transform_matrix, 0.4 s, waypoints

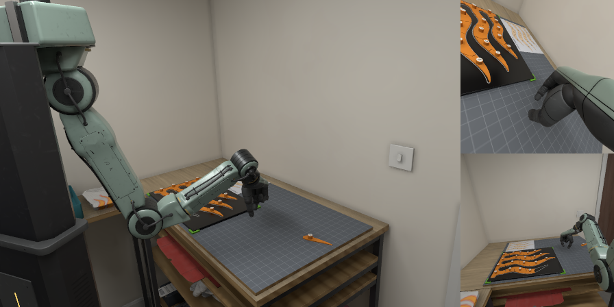R 490 -319 75, 3 1 -100, 100 3 3, 14, tips 19 33 148, 20 79 150, 8 53 89, -13 48 80. Base. Camera -531 -688 628, 88 38 -29, 38 -92 -7
matrix: -0.027 0.999 0.029 0.490 1.000 0.027 0.006 -0.319 0.006 0.029 -1.000 0.075; gripper: 0.014; thumb: 0.019 0.033 0.148; index: 0.020 0.079 0.150; middle: 0.008 0.053 0.089; ring: -0.013 0.048 0.080
base: 0.000 0.000 0.000

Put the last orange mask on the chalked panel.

matrix: -0.048 0.999 0.024 0.463 0.999 0.048 -0.003 -0.465 -0.004 0.024 -1.000 0.074; thumb: 0.020 0.033 0.148; index: 0.020 0.080 0.150
